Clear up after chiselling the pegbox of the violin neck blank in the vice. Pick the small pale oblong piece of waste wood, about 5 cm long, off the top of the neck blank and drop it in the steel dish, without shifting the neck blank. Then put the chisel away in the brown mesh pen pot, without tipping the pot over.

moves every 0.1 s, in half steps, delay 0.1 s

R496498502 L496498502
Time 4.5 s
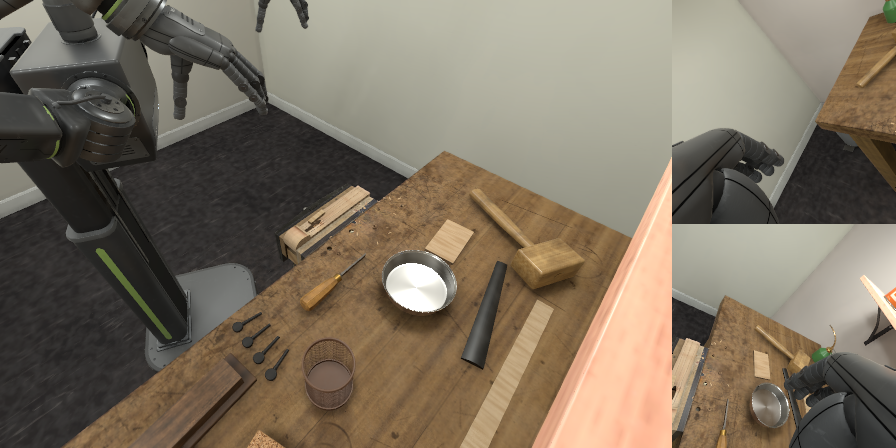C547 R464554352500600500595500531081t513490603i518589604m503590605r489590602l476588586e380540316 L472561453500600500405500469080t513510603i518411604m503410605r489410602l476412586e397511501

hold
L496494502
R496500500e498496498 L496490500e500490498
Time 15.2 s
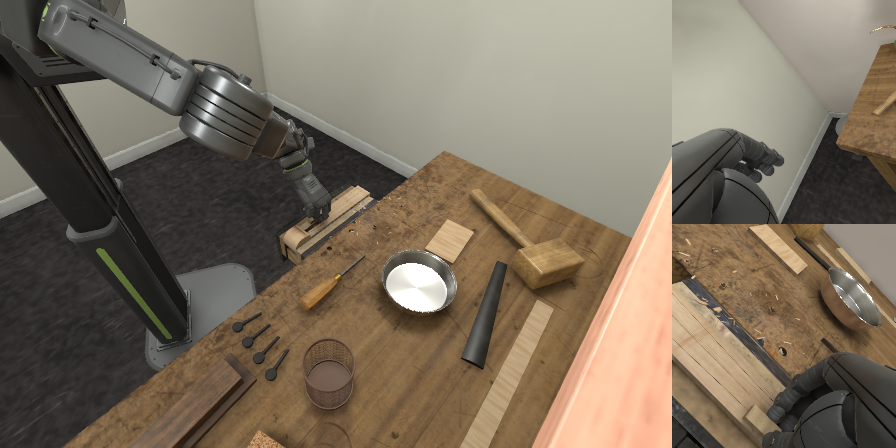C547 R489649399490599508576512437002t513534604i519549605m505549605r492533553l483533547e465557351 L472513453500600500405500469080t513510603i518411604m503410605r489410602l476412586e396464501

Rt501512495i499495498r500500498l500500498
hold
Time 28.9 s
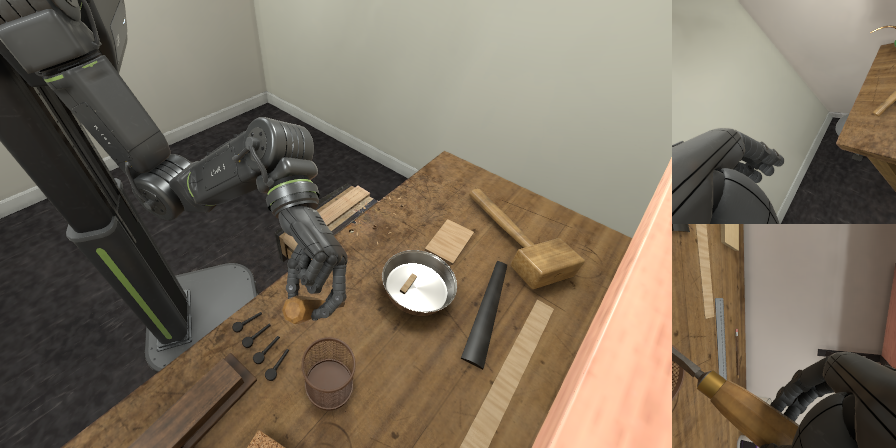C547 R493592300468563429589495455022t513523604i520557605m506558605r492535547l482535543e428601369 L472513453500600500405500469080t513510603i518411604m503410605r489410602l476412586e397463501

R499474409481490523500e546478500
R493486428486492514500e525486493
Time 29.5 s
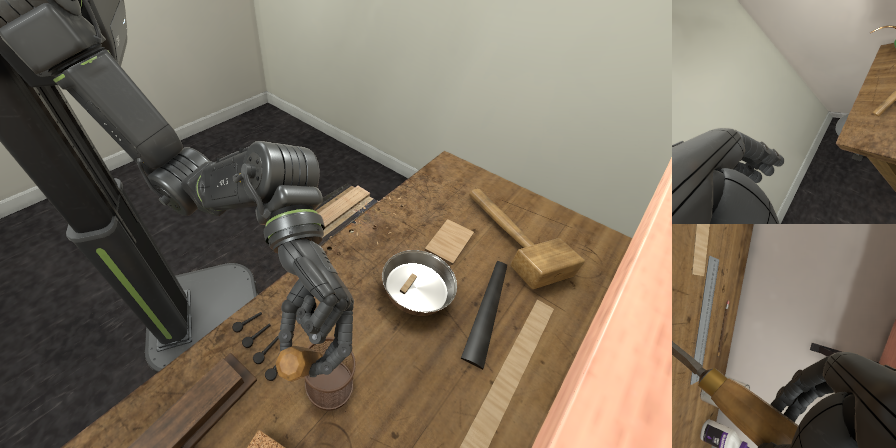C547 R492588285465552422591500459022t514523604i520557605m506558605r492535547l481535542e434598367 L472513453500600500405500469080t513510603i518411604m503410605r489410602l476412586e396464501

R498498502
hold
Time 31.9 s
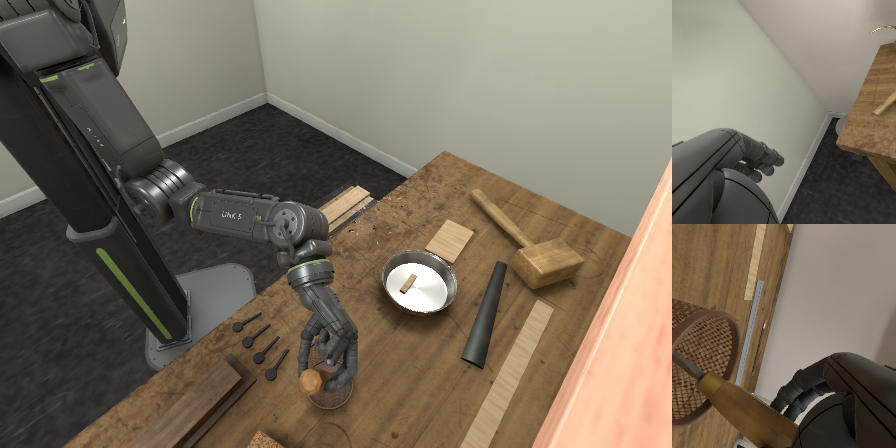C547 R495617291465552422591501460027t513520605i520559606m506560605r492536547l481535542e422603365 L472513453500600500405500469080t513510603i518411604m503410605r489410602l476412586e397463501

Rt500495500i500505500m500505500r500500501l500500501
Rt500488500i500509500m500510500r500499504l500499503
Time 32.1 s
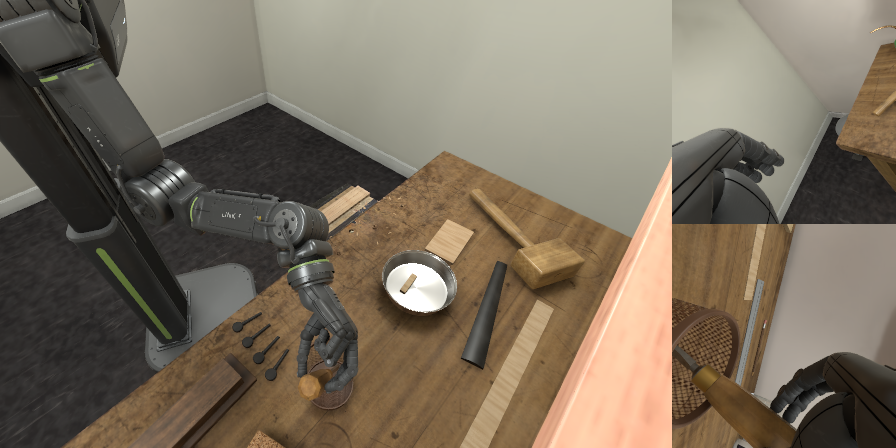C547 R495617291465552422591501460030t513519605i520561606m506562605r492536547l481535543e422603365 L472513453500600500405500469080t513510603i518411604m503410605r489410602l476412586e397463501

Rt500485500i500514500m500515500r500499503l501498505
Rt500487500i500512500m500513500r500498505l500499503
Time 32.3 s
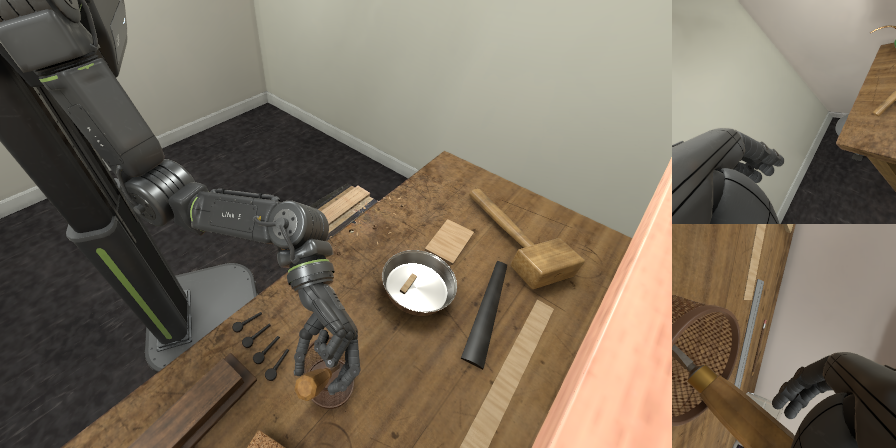C547 R495617291465552422591501460047t513510605i520569606m506570605r492535550l482534545e422603365 L472513453500600500405500469080t513510603i518411604m503410605r489410602l476412586e397463501

Rm500507500r500500503l501498503
Rr500500503l501499503
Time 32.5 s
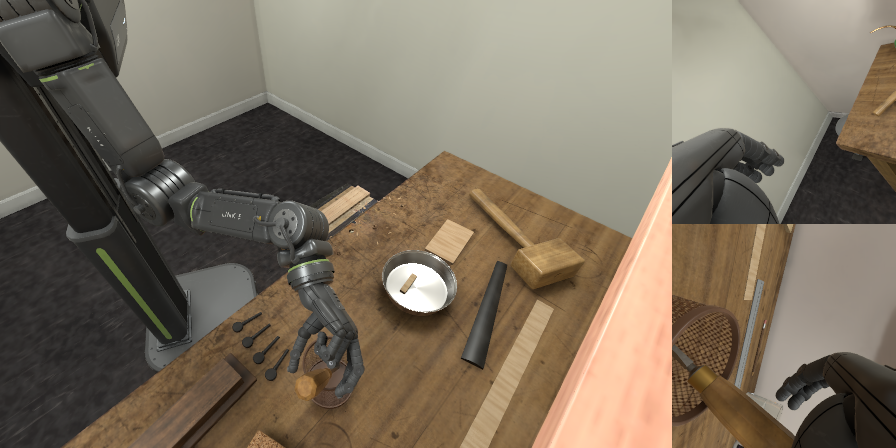C547 R495617291465552422591501460060t513503605i520575606m506577605r492534552l482533547e422603365 L472513453500600500405500469080t513510603i518411604m503410605r489410602l476412586e397463501

Rr500500502
hold
Rr500500501l500500501
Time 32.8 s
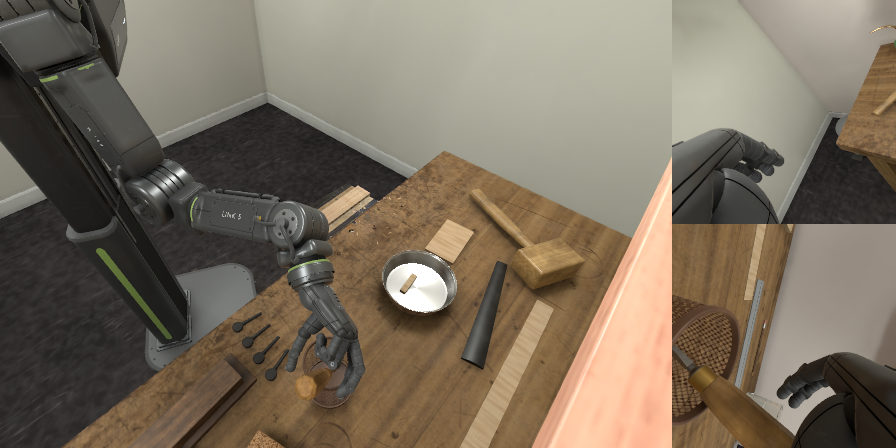C547 R495617291465552422591501460062t513502605i520576606m506577605r492534555l482533550e422603365 L472513453500600500405500469080t513510603i518411604m503410605r489410602l476412586e397463501

Rr500500501
R496496502
R501492510
R504488520
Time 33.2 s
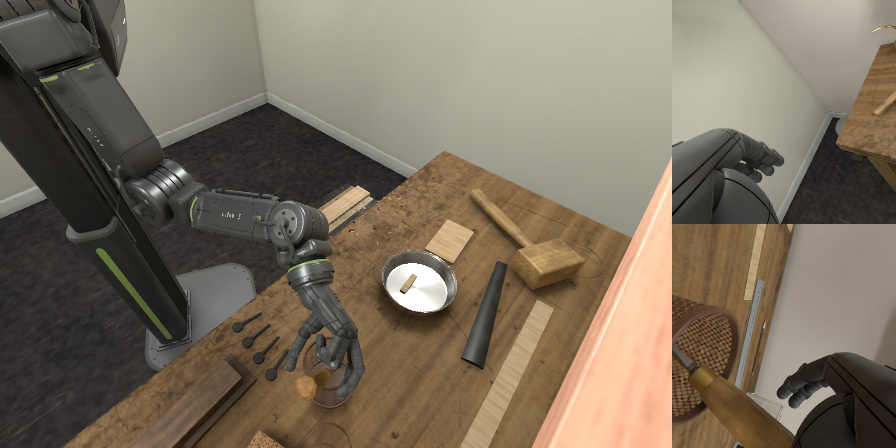C547 R495616291465552422591501460062t513502605i520576606m506577605r492534555l482533550e422603366 L472513453500600500405500469080t513510603i518411604m503410605r489410602l476412586e397464501

R512478533e509498505
R515468542e511498507
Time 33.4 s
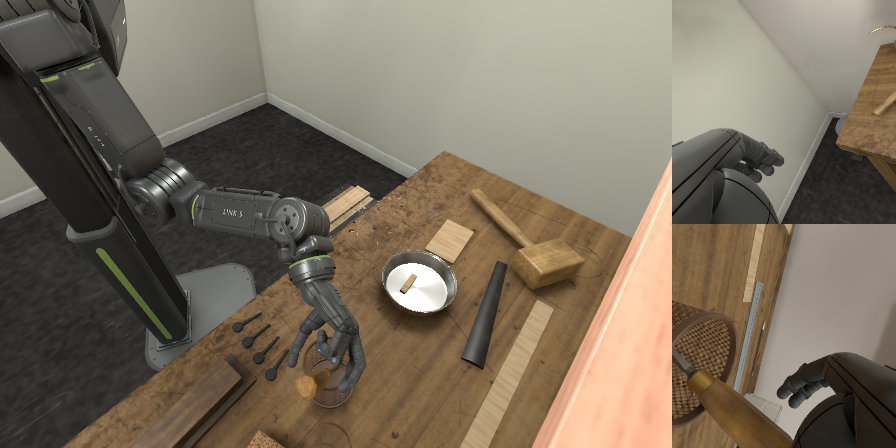C547 R496615293465552422592501460062t513502605i520576606m506577605r492534555l482533550e423603366 L472513453500600500405500469080t513510603i518411604m503410605r489410602l476412586e397463501

R520452550
R521438552
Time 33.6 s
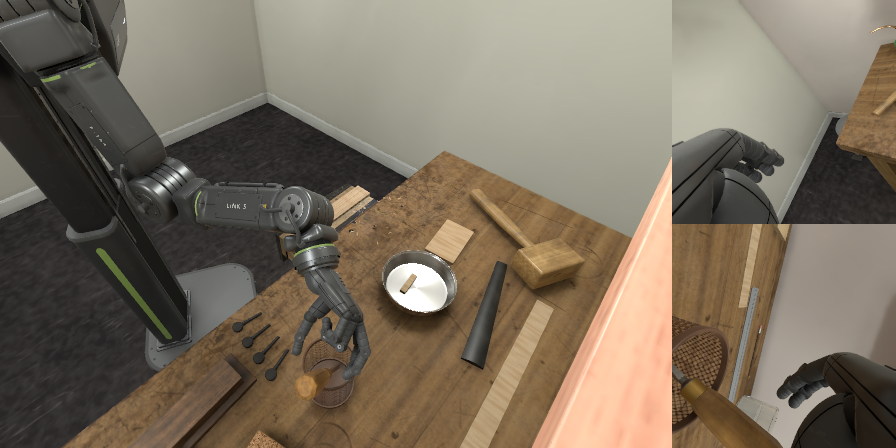C547 R498612297465552422591501460062t513502605i520576606m506577605r492534555l482533550e424603367 L472513453500600500405500469080t513510603i518411604m503410605r489410602l476412586e397464501

R518436546
R512446535
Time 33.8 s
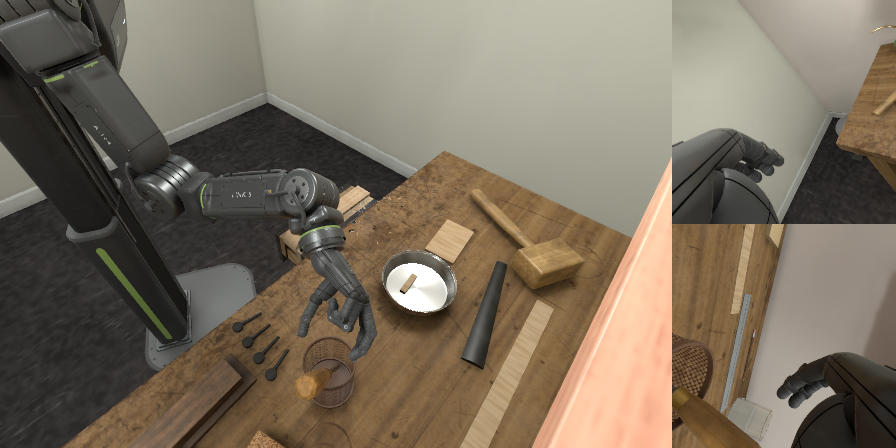C547 R500607301465552422592501460062t513502605i520576606m506577605r492534555l482533550e426602369 L472513453500600500405500469080t513510603i518411604m503410605r489410602l476412586e397464501

R507466521
R501482510
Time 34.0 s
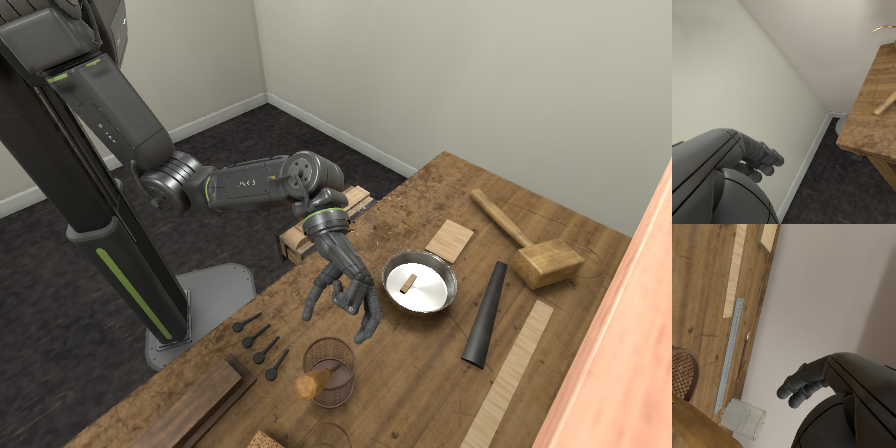C547 R501603304465552422592501460062t513502605i520576606m506577605r492534555l482533550e428602370 L472513453500600500405500469080t513510603i518411604m503410605r489410602l476412586e397464501

hold
hold
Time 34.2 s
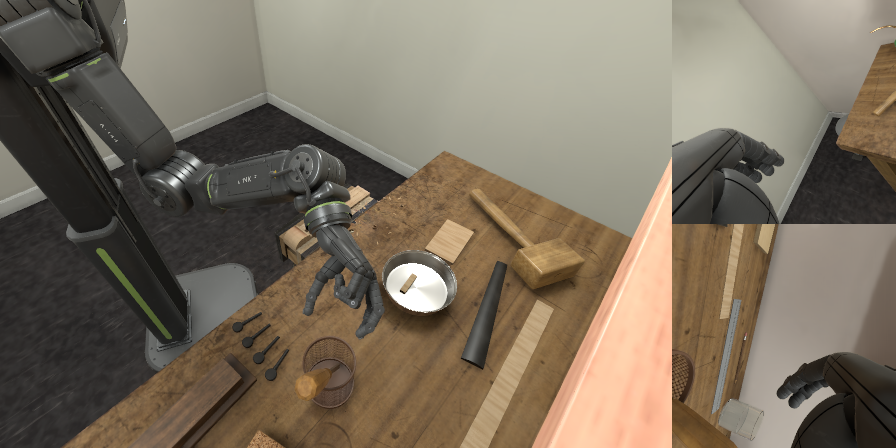C547 R501603304465552422591501460062t513502605i520576606m506577605r492534555l482533550e428601370 L472513453500600500405500469080t513510603i518411604m503410605r489410602l476412586e397464501

hold
hold
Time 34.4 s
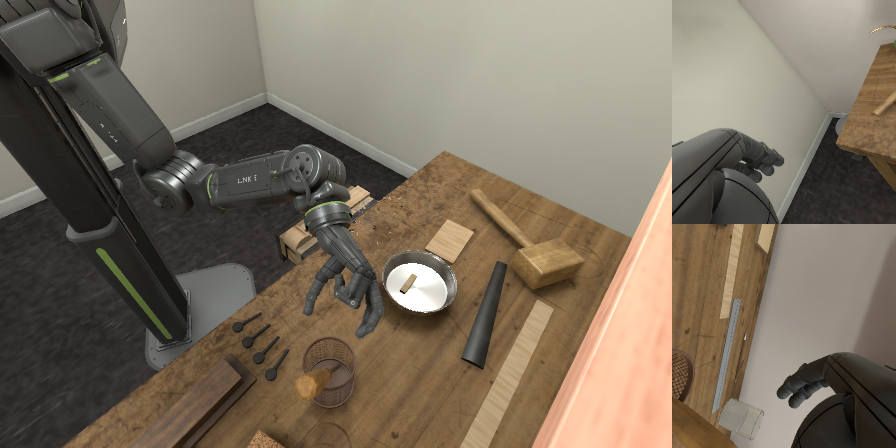C547 R501602304465552422591501460062t513502605i520576606m506577605r492534555l482533550e428601370 L472513453500600500405500469080t513510603i518411604m503410605r489410602l476412586e397464501

hold
hold
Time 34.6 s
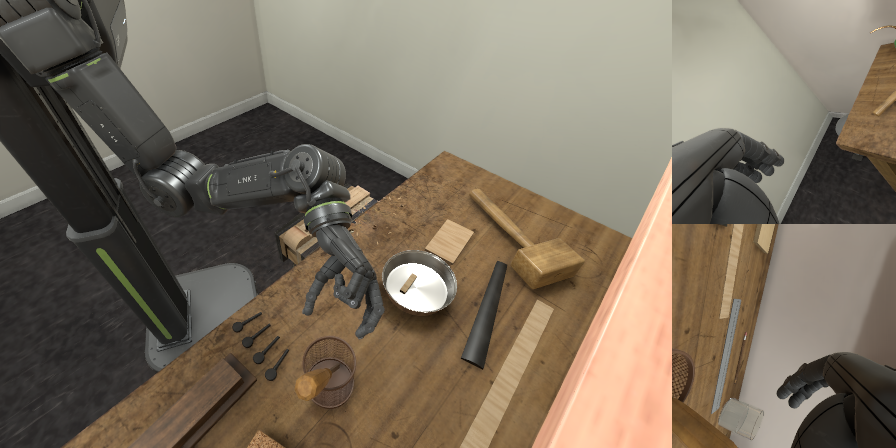C547 R501602304465552422591501460062t513502605i520576606m506577605r492534555l482533550e428601370 L472513453500600500405500469080t513510603i518411604m503410605r489410602l476412586e397464501

hold
hold
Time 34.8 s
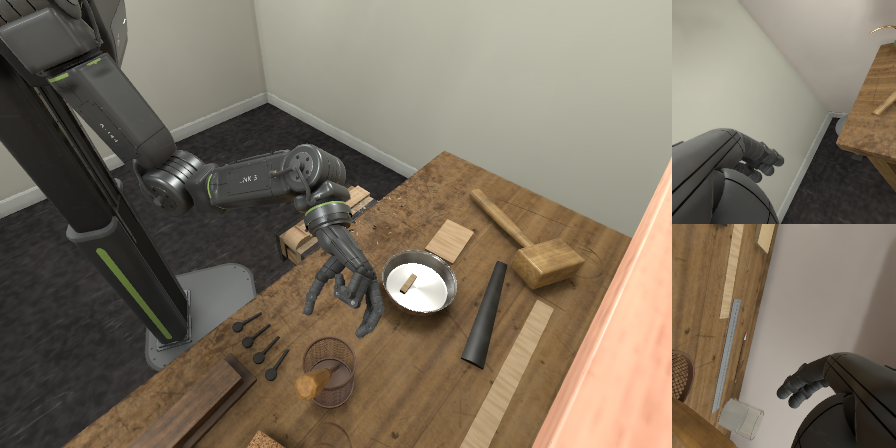C547 R501602304465552422591501460062t513502605i520576606m506577605r492534555l482533550e428601370 L472513453500600500405500469080t513510603i518411604m503410605r489410602l476412586e397464501

hold
hold
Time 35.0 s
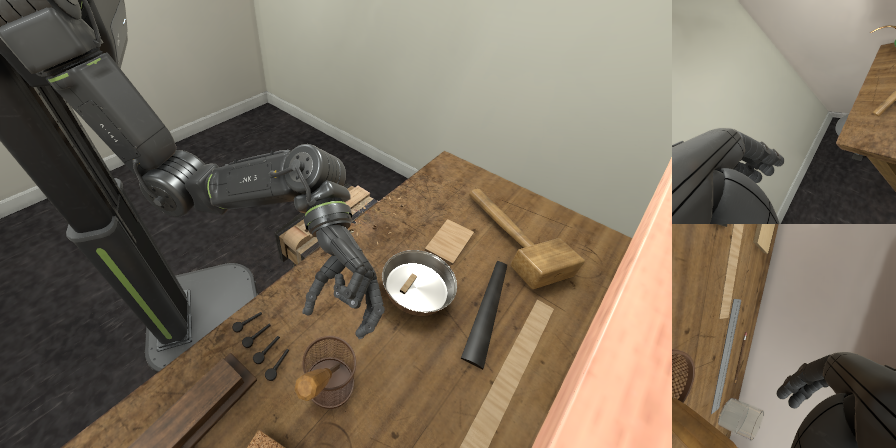C547 R501603304465552422591501460062t513502605i520576606m506577605r492534555l482533550e428601370 L472513453500600500405500469080t513510603i518411604m503410605r489410602l476412586e397464501

done
